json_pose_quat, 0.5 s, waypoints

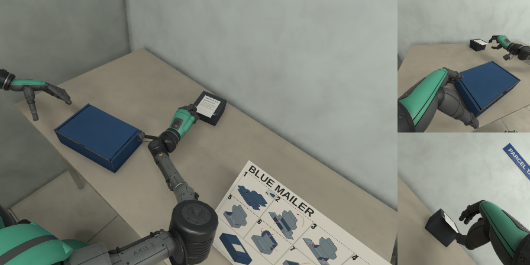R 708 -146 108, 79 -17 -58, 61 17 78, 29, tips 15 25 124, 24 69 126, 6 69 125, -10 40 66, -21 39 60. L 446 269 131, -14 -66 -74, -97 24 -3, 96, tips 15 12 123, 21 -105 124, 4 -106 125, -13 -106 122, -28 -103 103. Base. Camera 127 -392 775, 61 21 -76, 47 -88 13
{"right": {"position": [0.708, -0.146, 0.108], "rotation": [0.393, 0.602, 0.655, 0.233], "gripper": 0.029, "thumb": [0.015, 0.025, 0.124], "index": [0.024, 0.069, 0.126], "middle": [0.006, 0.069, 0.125], "ring": [-0.010, 0.040, 0.066], "little": [-0.021, 0.039, 0.060]}, "left": {"position": [0.446, 0.269, 0.131], "rotation": [0.275, 0.572, -0.737, 0.234], "gripper": 0.096, "thumb": [0.015, 0.012, 0.123], "index": [0.021, -0.105, 0.124], "middle": [0.004, -0.106, 0.125], "ring": [-0.013, -0.106, 0.122], "little": [-0.028, -0.103, 0.103]}, "base": [0.000, 0.000, 0.000]}

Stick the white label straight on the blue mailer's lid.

{"right": {"position": [0.731, -0.163, 0.106], "rotation": [0.416, 0.599, 0.638, 0.247], "gripper": 0.030, "thumb": [0.015, 0.024, 0.124], "index": [0.023, 0.069, 0.125]}, "left": {"thumb": [0.015, 0.013, 0.123], "middle": [0.004, -0.107, 0.125], "ring": [-0.013, -0.107, 0.122], "little": [-0.028, -0.105, 0.103]}}
